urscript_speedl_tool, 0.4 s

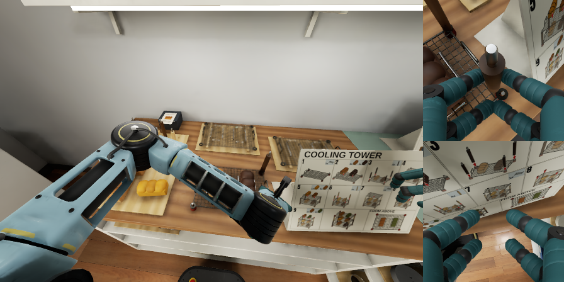R 508 348 165, 6 99 16, 95 0 -31, 27, tips 19 -22 131, 19 21 131, -19 21 131, -19 -21 131. L 197 460 193, 46 77 45, 70 0 -72, 14, tips 19 14 130, 19 -16 131, -19 -5 127, -19 6 127. Base. Head 6 44. Camera 1430, 0 69 72, 100 0 0

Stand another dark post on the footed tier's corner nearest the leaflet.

speedl(in_tool([0.000, 0.000, 0.000, 0.00, 0.00, 0.00]), a=5) # right
rq_move(195) # right
set_thumb([0.000, 0.000, 0.000]) # right
set_index([0.000, 0.000, 0.000]) # right
set_middle([0.000, 0.000, 0.000]) # right
set_ring([0.000, 0.000, 0.000]) # right
speedl(in_tool([-0.010, 0.021, -0.007, 0.01, 0.01, 0.01]), a=5) # left
rq_move(254) # left
set_thumb([0.000, 0.000, 0.000]) # left
set_index([0.000, 0.000, 0.000]) # left
set_middle([0.000, 0.000, 0.000]) # left
set_ring([0.000, 0.000, 0.000]) # left
set_base([0.000, 0.000, 0.000])
set_head([0.00, 0.00])
